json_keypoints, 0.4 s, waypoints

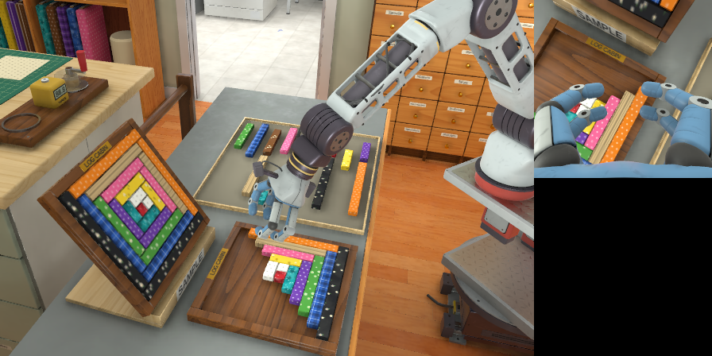R 1047 -61 72, 47 -14 -87, -28 -96 0, 46, tips 18 -31 131, 18 31 131, -18 31 130, -18 -31 131. Base. Camera 1444 629 758, -42 -70 -58, -87 50 2
{"arm": {"points": [990.5, -43.7, 176.7, 1056.7, -29.2, 72.4, 1038.0, -92.2, 72.4], "thumb": [18.4, -30.8, 130.6], "index": [18.4, 30.9, 130.8], "middle": [-18.4, 31.1, 130.4], "ring": [-18.4, -31.1, 130.7]}, "base": [0.0, 0.0, 0.000]}

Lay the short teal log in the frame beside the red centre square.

{"arm": {"points": [961.1, -136.4, 178.3, 1008.7, -93.8, 71.6, 1022.7, -157.7, 72.3], "index": [18.4, 31.1, 131.0], "middle": [-18.4, 30.5, 131.1], "ring": [-18.4, -30.8, 130.7]}}
